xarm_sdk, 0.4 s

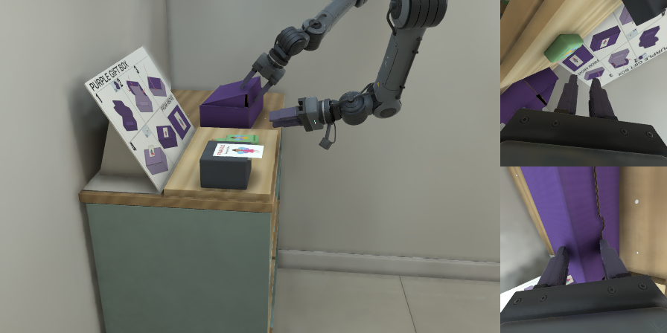R 430 99 107, 60 13 -79, -77 -17 -61, 52. L 253 335 111, 96 17 -23, 6 68 73, 22. Base. Camera -179 1496 542, 36 -83 -42, -92 -40 1
right.set_servo_cartesian([430.3, 99.4, 107.2, -142.2, 0.1, -77.7])
right.set_gripper_position(468)
left.set_servo_cartesian([253.3, 334.9, 110.9, 107.4, 39.7, 111.3])
left.set_gripper_position(201)
base.move(0.0, 0.0, 0.0)

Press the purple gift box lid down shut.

right.set_servo_cartesian([424.7, 98.8, 107.8, -151.2, 0.2, -77.8])
right.set_gripper_position(522)
left.set_servo_cartesian([228.3, 370.3, 110.2, 106.2, 30.3, 108.1])
base.move(0.0, 0.1, 0.0)
